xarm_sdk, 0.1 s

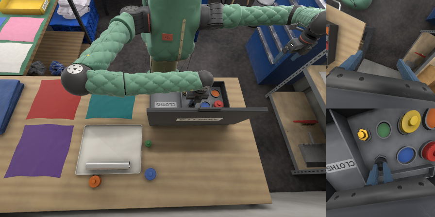R 569 53 61, 0 0 -100, 10 99 0, 14. L 459 528 234, 0 0 -100, -9 100 0, 100. Base. Camera 938 -198 825, -41 9 -91, 13 99 4
right.set_servo_cartesian([569.1, 53.0, 60.6, 179.8, -0.2, 174.0])
right.set_gripper_position(110)
left.set_servo_cartesian([458.7, 528.4, 233.5, -179.9, 0.0, -174.7])
left.set_gripper_position(772)
base.move(0.0, 0.0, 0.0)

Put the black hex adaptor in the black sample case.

right.set_servo_cartesian([569.1, 53.5, 56.3, 179.9, -0.2, 173.8])
right.set_gripper_position(66)
left.set_servo_cartesian([458.5, 528.6, 233.5, -179.9, 0.0, -174.7])
